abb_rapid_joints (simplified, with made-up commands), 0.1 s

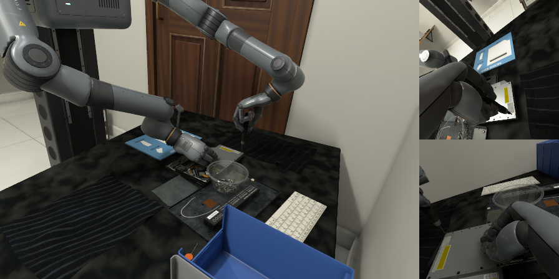R joints 36 12 -81 74 150 44 -26, 473 162 533, 25 74 -63, 95 -32 1, 0, tips 17 38 122, 24 50 125, 6 44 71, -13 40 63. L joints 48 39 -52 55 94 -103 -137, 525 279 622, -2 -7 -100, 91 42 -5, 7, tips 17 -34 123, 24 -57 124, 6 -59 124, -14 -43 56. Torso joints 527. Base. Camera 883 -468 960, -50 74 -44, 81 59 7
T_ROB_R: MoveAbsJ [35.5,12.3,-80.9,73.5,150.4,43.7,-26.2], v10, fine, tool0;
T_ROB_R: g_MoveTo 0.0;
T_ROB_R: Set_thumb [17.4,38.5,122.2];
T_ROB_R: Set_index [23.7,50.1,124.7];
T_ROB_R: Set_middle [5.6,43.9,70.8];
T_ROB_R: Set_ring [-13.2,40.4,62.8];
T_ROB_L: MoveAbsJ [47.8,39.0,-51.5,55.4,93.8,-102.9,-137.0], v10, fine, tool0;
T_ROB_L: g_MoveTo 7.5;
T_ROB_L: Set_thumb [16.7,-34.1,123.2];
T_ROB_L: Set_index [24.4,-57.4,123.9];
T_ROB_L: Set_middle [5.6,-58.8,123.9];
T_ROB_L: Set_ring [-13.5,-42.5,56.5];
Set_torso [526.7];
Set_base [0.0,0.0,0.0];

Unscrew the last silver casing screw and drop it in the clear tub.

T_ROB_R: MoveAbsJ [35.5,12.1,-81.0,73.1,150.2,43.6,-26.1], v20, fine, tool0;
T_ROB_R: Set_thumb [15.8,39.4,122.1];
T_ROB_R: Set_index [23.7,52.4,124.5];
T_ROB_R: Set_middle [5.6,43.9,71.5];
T_ROB_R: Set_ring [-13.2,40.4,63.1];
T_ROB_L: MoveAbsJ [47.9,38.7,-51.6,54.6,93.7,-102.9,-137.3], v40, fine, tool0;
T_ROB_L: g_MoveTo 0.0;
T_ROB_L: Set_thumb [22.1,-69.2,106.2];
T_ROB_L: Set_index [23.5,-38.8,115.5];
T_ROB_L: Set_middle [5.6,-39.0,112.2];
T_ROB_L: Set_ring [-13.4,-42.4,56.6];
Set_base [0.0,0.2,0.0];
